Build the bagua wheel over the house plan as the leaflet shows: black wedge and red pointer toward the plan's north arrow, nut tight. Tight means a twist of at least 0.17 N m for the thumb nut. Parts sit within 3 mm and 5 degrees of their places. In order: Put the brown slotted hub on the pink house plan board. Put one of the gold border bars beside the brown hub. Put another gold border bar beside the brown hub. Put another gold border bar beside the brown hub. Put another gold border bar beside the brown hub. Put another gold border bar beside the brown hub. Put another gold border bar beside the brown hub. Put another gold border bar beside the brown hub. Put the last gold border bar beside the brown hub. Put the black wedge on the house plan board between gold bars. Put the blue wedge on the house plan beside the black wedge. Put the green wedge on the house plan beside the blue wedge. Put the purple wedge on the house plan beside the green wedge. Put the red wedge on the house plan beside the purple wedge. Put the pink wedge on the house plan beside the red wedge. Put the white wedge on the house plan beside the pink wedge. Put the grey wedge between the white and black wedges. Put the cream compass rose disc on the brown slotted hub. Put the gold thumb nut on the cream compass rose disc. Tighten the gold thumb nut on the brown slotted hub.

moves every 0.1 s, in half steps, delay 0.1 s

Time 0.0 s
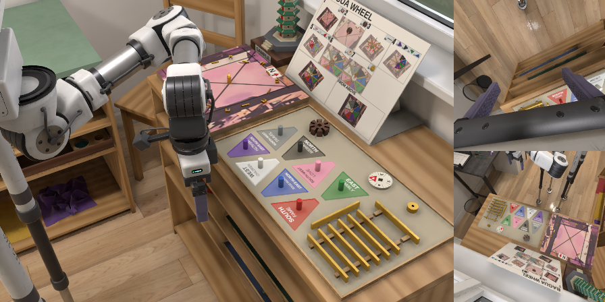C540 R474682431500600499476501597110e460640520

hold
B504498501
B515494503
B530489507
B544485510
B552482511
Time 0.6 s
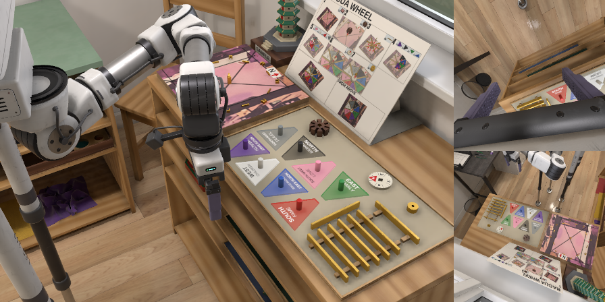C540 R482682432500600499475501597110e466640520

B555481511
B552481511
B544484510
B531489507
B516494504
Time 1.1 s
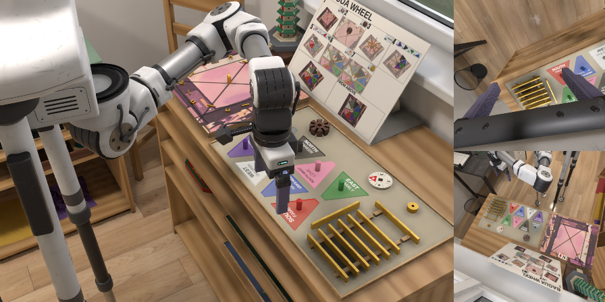C540 R511683435500600499471500596110e491640523

hold
hold
hold
hold
hold
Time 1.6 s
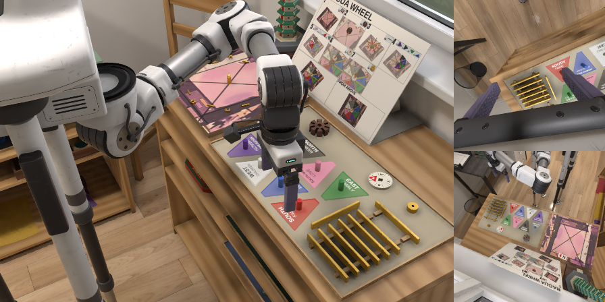C540 R513682435500600499471501596110e495640523

hold
R500500503500500500462
R507506523500496500500
R515512549500490500500e457492535
R524518580500486500500e431486553
R531520600500482500500e421502560
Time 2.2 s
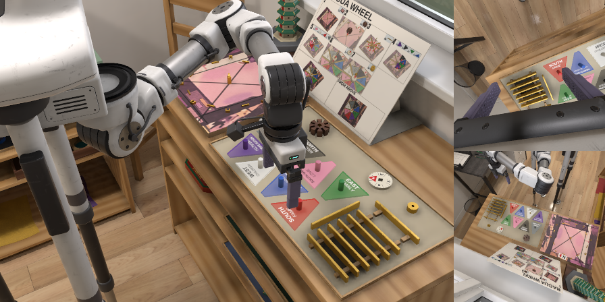C540 R515684440500600499468500595105e491640527

R536524614500478500500
R539526619500478500500
R538526621500478500500
R537526622503476500500
R537528622503476500500
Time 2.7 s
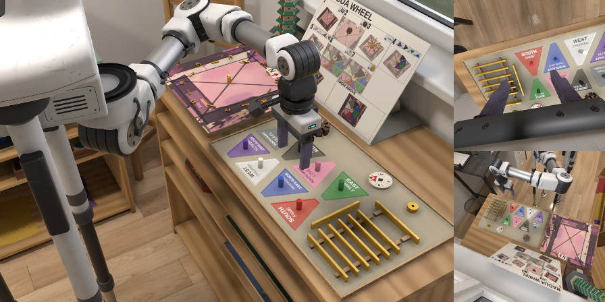C540 R525690469500600499451501587072e470645542

R538528621500478500500
R539526619500478500500
R539526619503478500500
R539526619503478500500
R538528621501478498500
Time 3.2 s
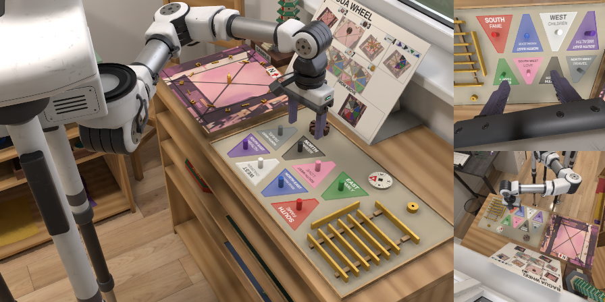C540 R537697504500600500432500573072e457652548

R538528621501476498500
R539528619502476501500
R540534615502478501500
R538546605501480498500
R526564574501480498500
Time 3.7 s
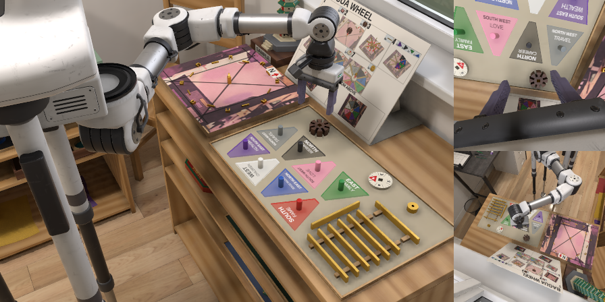C540 R546704533499600499420500559072e457655548

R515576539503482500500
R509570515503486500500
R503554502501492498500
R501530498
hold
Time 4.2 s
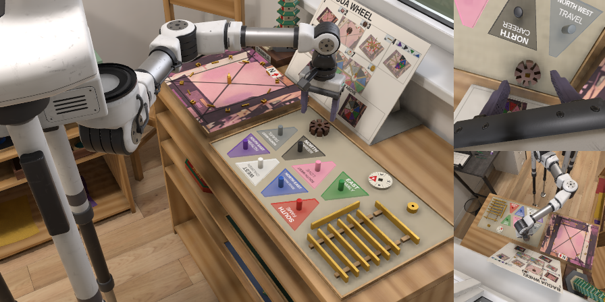C540 R550721544500600500412500548072e459663547

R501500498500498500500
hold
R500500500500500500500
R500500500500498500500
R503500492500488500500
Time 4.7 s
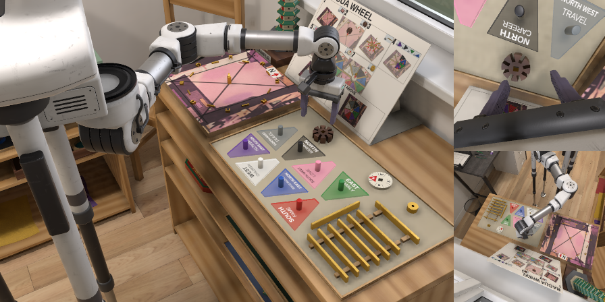C540 R550722544500600500412500547072e459663547

R508502486500476500500
R512504479500464500500
R514506475500458500500
R513504477501462498500
R509504485501472498500
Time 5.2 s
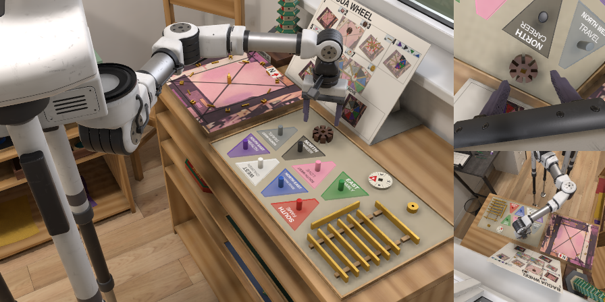C540 R552723540500600500403500524072e462664547

R503502492500486500500
R502500497
hold
hold
R498514499e500512500
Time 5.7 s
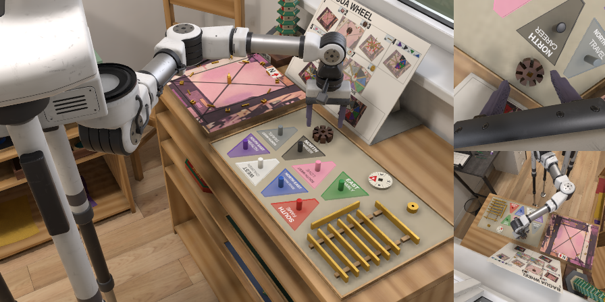C540 R554724538500600500401500511072e463664546

R498528499e498522499
R498536499
R500534500
R500532500
R500522500
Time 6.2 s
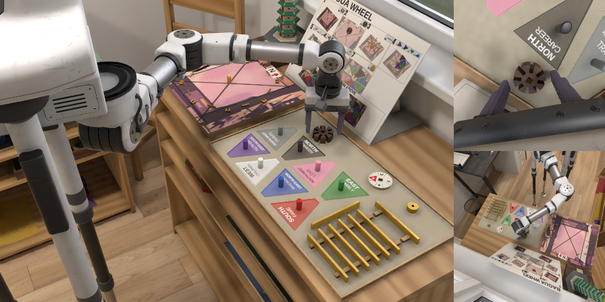C540 R553730537500600500401500512072e463668546

hold
hold
R500502500500500500460
R502502501500500500460
R500502500500500500460
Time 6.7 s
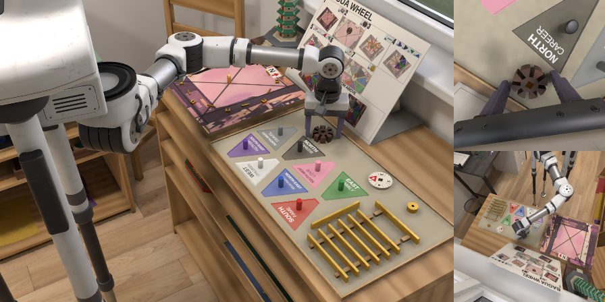C540 R553733537500600500401500512072e463669546

R500500500500500500460
R500500500500500500460
R500500500500500500490
R500500500500500500490
R500500500500500500490
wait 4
R500476500
